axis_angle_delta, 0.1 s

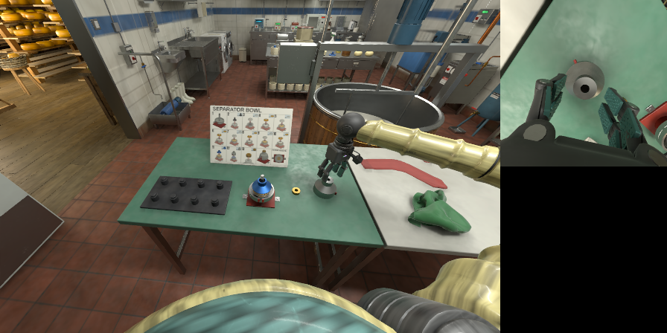R 560 -506 111, 0 0 -100, -9 100 0, 68. Head -16 42. Camera 130 -24 653, 71 -20 -68, -28 -96 0

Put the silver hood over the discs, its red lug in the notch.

position: -0.2 0.2 -1.8
